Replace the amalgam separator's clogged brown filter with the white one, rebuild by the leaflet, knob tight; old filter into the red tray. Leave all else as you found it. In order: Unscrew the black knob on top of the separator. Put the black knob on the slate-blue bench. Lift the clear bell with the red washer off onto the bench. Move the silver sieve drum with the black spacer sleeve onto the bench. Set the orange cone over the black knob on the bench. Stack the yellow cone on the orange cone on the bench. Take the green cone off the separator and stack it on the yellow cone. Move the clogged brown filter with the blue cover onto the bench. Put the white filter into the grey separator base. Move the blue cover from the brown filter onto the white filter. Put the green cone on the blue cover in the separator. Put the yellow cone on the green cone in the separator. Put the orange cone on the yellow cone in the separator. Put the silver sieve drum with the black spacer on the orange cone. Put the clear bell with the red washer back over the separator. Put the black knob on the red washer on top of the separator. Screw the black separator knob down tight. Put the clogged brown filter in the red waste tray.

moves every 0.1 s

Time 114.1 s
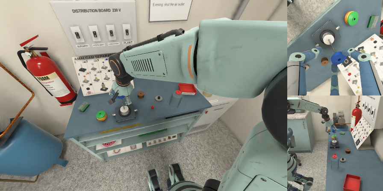C546 R472596341478593530443463574054t500455647i527513647m473513647e543511261 E489546

R500502500
R500503500501500500500
R500504500
R500505500
R500505500
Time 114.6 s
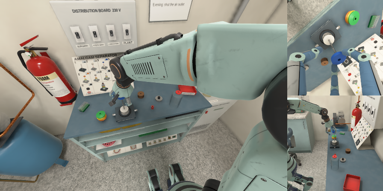C546 R472598341478592531443462573054t500455647i527513647m473513647e543511261 E489546

R500505500
R500505500
R500504500
R500504500
R500504500
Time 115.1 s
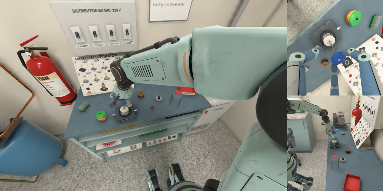C546 R472601341478592531443462573054t500455647i527513647m473513647e542512261 E489546

hold
R500501500
R500502500
hold
R500501500
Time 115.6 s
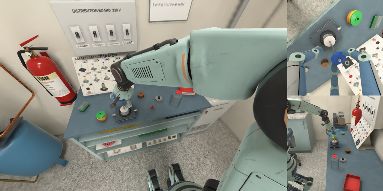C546 R472602341478592531443462573054t500455647i527513647m473513647e542512262 E489546

R500501500
hold
hold
hold
R500513500
R500527500
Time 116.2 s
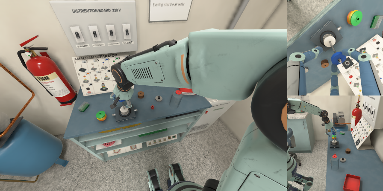C546 R472604341478592531443462573054t500455647i527513647m473513647e541512262 E489546

R500539501
R500544501
R500539500
R500528500
R501518500
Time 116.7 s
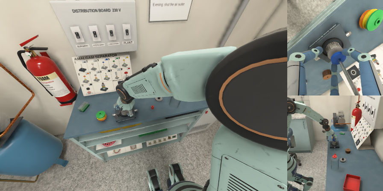C546 R472624341478592531443462573053t500455647i527513647m474512647e535516269 E489546

R500511500
R500505500
hold
hold
Ri498501500m502502500
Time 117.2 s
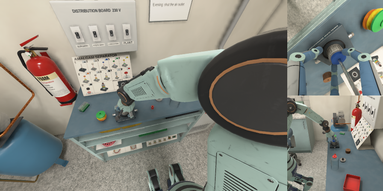C546 R472627341477592531443462573053t500455647i527513647m474512647e534516271 E489546

Ri499500500m501500500
Rt500499500i501500500m499500500
R500499500t500496500i502501500m498501500
R500492500t500494500i503503500m496503500
R500483500t500494500i514510499m486511499
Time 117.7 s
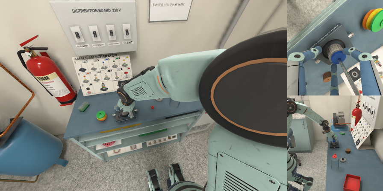C546 R472626341478592531443462573060t500452647i530514647m471514647e535516270 E489546

R500473500t500499500i511509499m488509499
R500467500t500504500i507506499m492507499
R500463500
R499461499m500501500
R494461498
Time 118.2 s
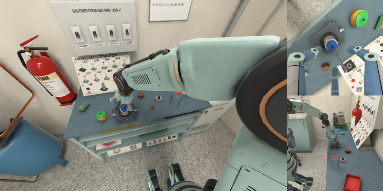C546 R472607341478592531443462573077t500453647i540523647m460523646e540513263 E489546

R487462497
R475475493499496500500
R464490490499492500500
R456503489499490500500
R453511488499490500500
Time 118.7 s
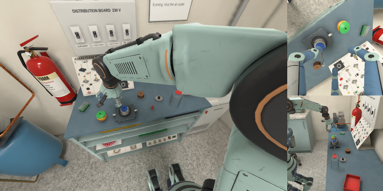C546 R456597336475593528436463568077t500453647i540523647m460523647e536514265 E489546

R455517487499490500500
R460522489499491500500
R471532492499494501500
R481539495
R492536498
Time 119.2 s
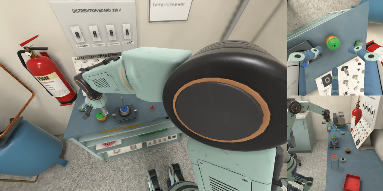C546 R438612331472593523428464560077t500454647i540523647m460523647e522520271 E489546

R498529499
R501518500
R501511500
R500505500
hold
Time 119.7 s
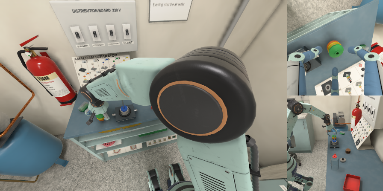C546 R437621331472593523428464560077t500454647i540523647m460523647e520523274 E489546

hold
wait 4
R500510501500500499500
R499520502
R499523502
R500519501501500500500
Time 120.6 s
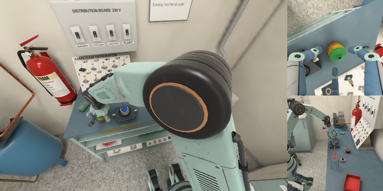C546 R437628331473594522428465560077t500454647i540523647m460523647e517525276 E489546

R500514500
R500508499
R500504500
hold
hold
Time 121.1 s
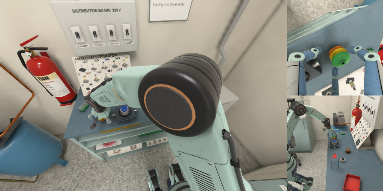C546 R437632331473593523428464559077t500454647i540523647m460523647e516526277 E489546

hold
Ri489494500m511494500
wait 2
Ri494497500m507497500
Ri490497499m510496499
Ri487496498m514495498
Ri484495497m516494496
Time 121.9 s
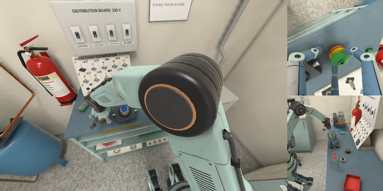C546 R437632332473593523428464559064t500454647i533517647m467517648e516526277 E489546

Ri481495495m519494495
Ri480496495m520496495
hold
hold
R500491500
R500480500
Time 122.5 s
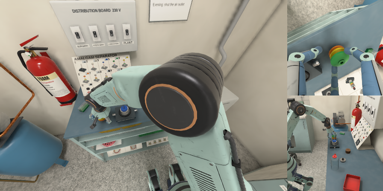C546 R437631331473593523428464559063t500454647i532516647m468516648e516525276 E489546

R500468500
R501461499
R505456501
R511454503
R522459505499503500500
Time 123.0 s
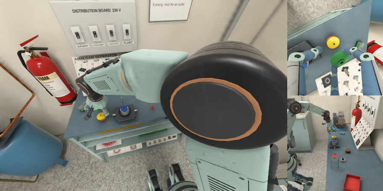C546 R439609332473593523428464559063t500454647i532516647m468516648e524520271 E489546

R532465508499507500500
R539472509500509500500
R542478510500508499500
R543480511500508499500
R541482511500508500500
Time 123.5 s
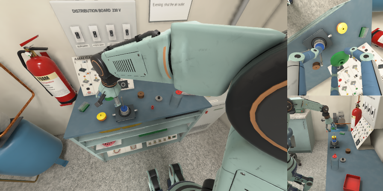C546 R460594337476593527437464569063t500454647i532516647m468516648e538513263 E489546

R534488508500507499500
R525497506500505499500
R514508504
R506516502
R502515501
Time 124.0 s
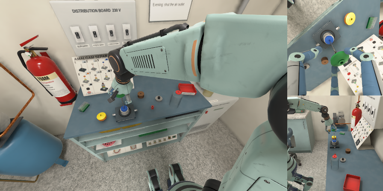C546 R472595340478593528443464574063t500454647i532516647m468516648e543511260 E489546

R500509500
R500504500
R500502500500501500500
hold
hold
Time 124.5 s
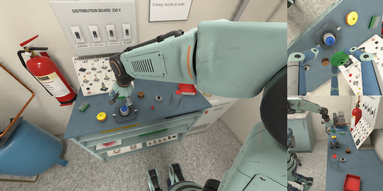C546 R472597340479593528443464574063t500454647i532516647m468516648e542512261 E489546

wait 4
R500502499501500500500
R500504499
R500504500
R500505501
R500505500
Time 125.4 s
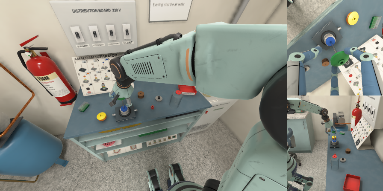C546 R472599340479593529443464574063t500454647i532516647m468516648e542512261 E489546

R500504500
R500504500
R500505500
R500505500
R500504500
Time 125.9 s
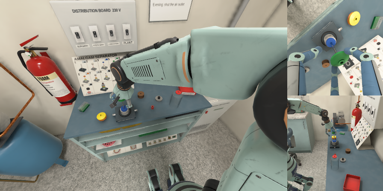C546 R472602340479593529443464574063t500454647i532516647m468516648e542512262 E489546

hold
R500501500
R500502500
hold
R500501500
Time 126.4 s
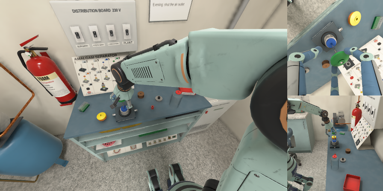C546 R472603340479593529443464574063t500454647i532516647m468516648e541512262 E489546

R500501500
hold
hold
hold
R500512500
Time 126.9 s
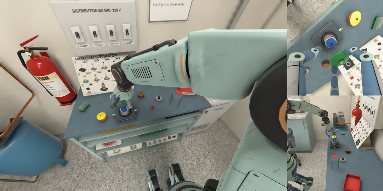C546 R472604340478593529443464574063t500454647i532516647m468516648e541512262 E489546

R500525500
R500536500
R500541500
R500535500
R500525500
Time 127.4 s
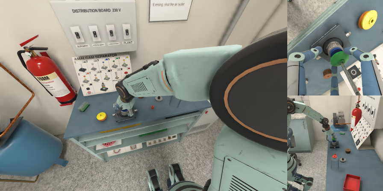C546 R472622340479593529443464574063t500454647i532516647m468516648e536515268 E489546

R500515500
R500510500
R500505500
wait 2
Ri498500500m502500500
Ri499500500m501500500
Rt500498500i502501500m498501500
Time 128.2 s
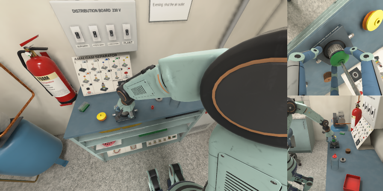C546 R472626340478593529443464574065t500454647i534516648m466516648e535516270 E489546

R500499500t500495500i503502500m497502500
R500490500i509506499m492506499
R499480500t500500499i507506499m493507499
R495475499t500504500i504505499m496505499
R489474498499499499500i500502499
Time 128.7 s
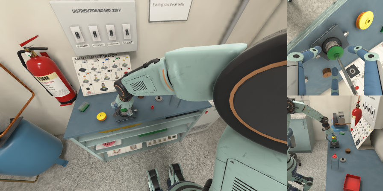C546 R471617340479593529443464574078t500452647i541523647m459523647e537515267 E489546

R479479498496496496500m501500500
R469486496493494494500t500501500m501500500
R460489495491493492500
R454489494491492491500
R451489494490492491500
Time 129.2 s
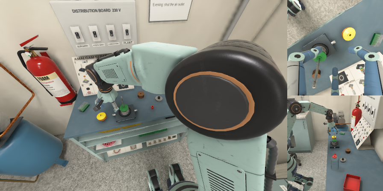C546 R451609337489599513430483570076t500454647i540523646m460523647e525520274 E489546

R453491494490492492500
R459499495491493493500
R466509496493494493500
R477523498496496496500
R487533499
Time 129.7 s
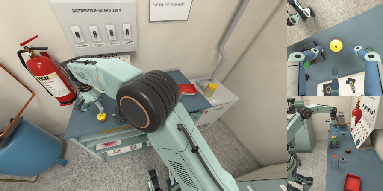C546 R434615334500600500422500563076t500454647i540523646m460523647e504537283 E489546

R495530500
R499523500
R500515500
R500510500
R500505500
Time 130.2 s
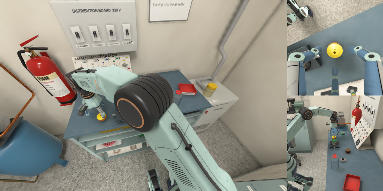C546 R433624334500600500423500563076t500454647i540523646m460523647e502540284 E489546

hold
hold
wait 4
R500509501
R501518501
R501520501
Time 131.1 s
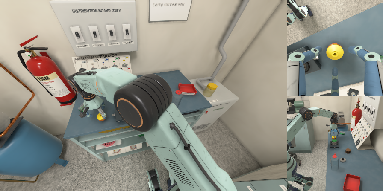C546 R433629334500600500423500563076t500454647i540523646m460523647e501541285 E489546

R500516501
R500512500500501500500
R500508500
R500504500
hold
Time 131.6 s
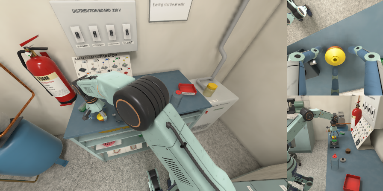C546 R433634334500600500423500564076t500454647i540523646m460523647e500543286 E489546

hold
Rt500505500i496498500m504497500
hold
Rt500505500i496498500m505497500
Rt500505500i496498500m505498500
Rt500505500i496498500m505498500
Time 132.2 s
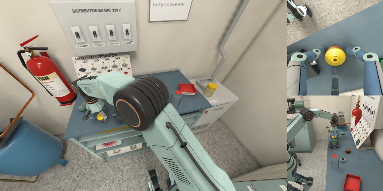C546 R433634334500600500423500564065t500460647i536521646m465520647e500543286 E489546

Rt500505500i496498500m505497500
Rt500506500i496498500m505497500
Rt500505500i496498500m505497500
Rt500505500i496498500m505497500
Rt500501499i496498500m501499499
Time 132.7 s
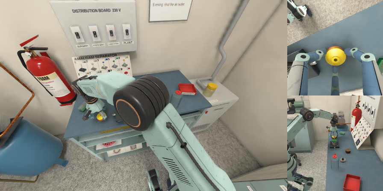C546 R433634334500600500423500564052t500467647i531518646m471517647e500543286 E489546

Rt500503499i498498500m504498499
Rt500508497i492495497m510494496
Rt500513496i486492495m517490494
Rt500514496i483491494m518489493
R500498500t500514496
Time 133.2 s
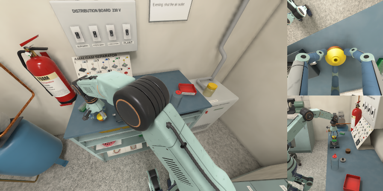C546 R433634334500600500423500564049t500468646i529517646m473516646e500543286 E489546

R500490500
R500481500
R500470499
R501462500
R505456501
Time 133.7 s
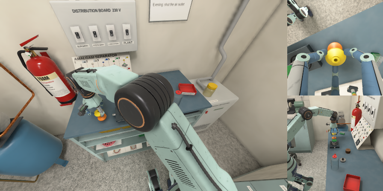C546 R433622334500600500423500564049t500469646i529517646m473516646e503539284 E489546

R510455503
R520459505499503499500
R530466508499506499500
R537473510500507500500
R542478510500508500500
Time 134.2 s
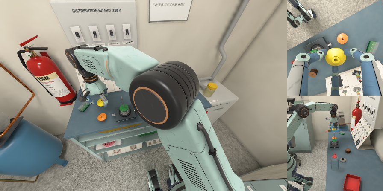C546 R446601338500600500428500569049t500469646i529517646m473516646e513530281 E489546

R543480510500508499500
R542481511500507499500
R536485510500507499500
R529490507500506500500
R520499505500504500500
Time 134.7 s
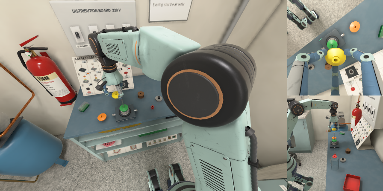C546 R467592343500600500438500578049t500469646i529517646m473516646e526523278 E489546

R512507504
R505510502
R501508501500500499500
hold
hold
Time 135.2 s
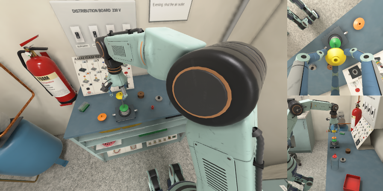C546 R470596344500600500439500579049t500469646i529517646m473516646e527522278 E489546

hold
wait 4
R501502499
R501504499500500501500
R501504499
R501504500
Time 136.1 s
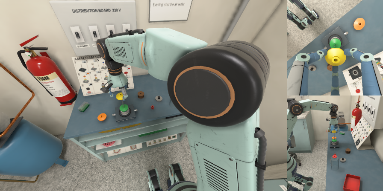C546 R470597343500600500439500579049t500469646i529517646m473516646e527522278 E489546

R500505500
R500505500i483491494m516489494
R500504500
R500504500
R500505500
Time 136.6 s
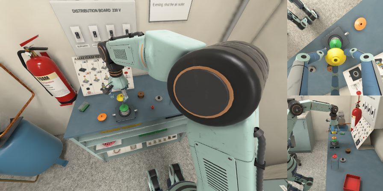C546 R470600343500600500439500579049t500469646i529517646m472516647e527522278 E489546

R500505500
R500504500
R500503500
R500502500
R500501500
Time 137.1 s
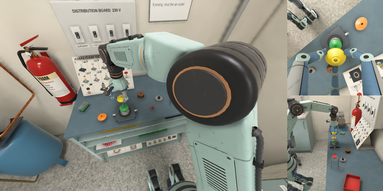C546 R470602343500600500439500579049t500469646i529517646m472516647e527522278 E489546

R500501500
R500502500
hold
hold
hold
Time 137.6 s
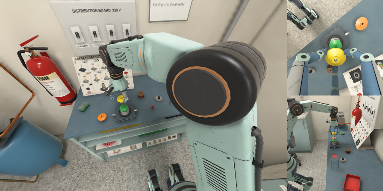C546 R470602343500600500439500579049t500469646i529517646m472516647e527522278 E489546

R500511500
R500522500
R500531500
R500534500
R500529500t500513496i484490494m517490493
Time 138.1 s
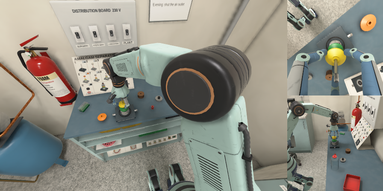C546 R470616343500600500439500579049t500469646i529517646m472516647e525524281 E489546

R500520500
R500513500
R500509500
hold
hold
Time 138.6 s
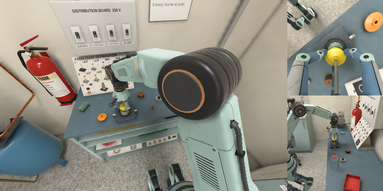C546 R470622343500600500439500579049t500469646i529517646m472516646e524526282 E489546

hold
Rt500512496i485491494m515491494
Rt500505499i493496498m507496498
Rt500499500i501500500m499500500
R500499500t500497500i502501500m498501500
R500489500t500496500i504502500m496502500
R499479500t500491500i508504500m492505500
R495475498i506503500m493504500
R489479496500499500500t500495500i503502500m496502500
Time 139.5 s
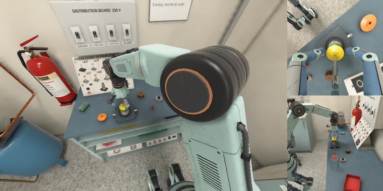C546 R469614343499600500439500579066t500459647i536521646m465520647e525524281 E489546

R480491495500496500500
R472502494500494500500
R464510491499493500500
R458514489500493500500
R455515489500492500500
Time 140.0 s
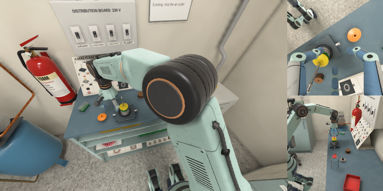C546 R453615339500600500431500572068t500458647i537521646m464521647e515530282 E489546

R455514489500492500500
R462515491500493501500
R469516493500494501500
R481517495
R490518497
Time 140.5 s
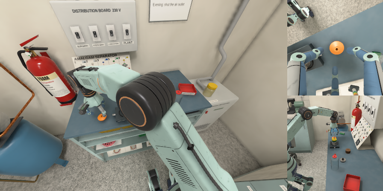C546 R434624334500600499423501564068t500458647i537521646m464521647e503540285 E489546

R496514499
R499509500
R500504500
R500501500
R500500500
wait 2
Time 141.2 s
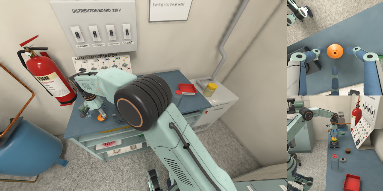C546 R433628334500600499423500564068t500458647i537521646m464521647e501541285 E489546

hold
hold
R500509501
R500517501501499500500
R500519501
R500516500
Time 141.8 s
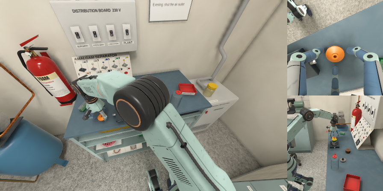C546 R433635335500600500423500563068t500458647i537521646m464521647e501543286 E489546

R500512500
R500508500
hold
hold
hold
Rt500505500i496498500m504498500
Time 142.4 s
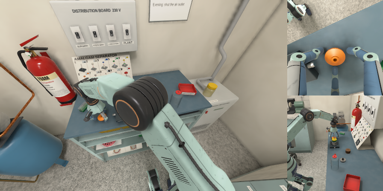C546 R433638335500600500423500563068t500458647i536521646m464521647e500544287 E489546

hold
Rt500505500i496498500m504498500
Rt500505500i496498500m505497500
Rt500505500i496498500
Rt500505500i496498500m505497500
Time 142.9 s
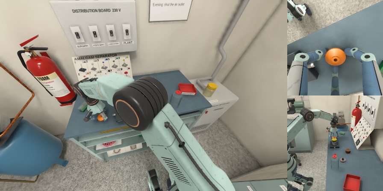C546 R433638334500600500423500563054t500466647i531518646m470517647e500544287 E489546

Rt500501500i500499500m501500500
Rt500505499i494496499m507496498
Rt500510496i488493496m513492495
Rt500514495i482490494m517489493
R500492500i483491494
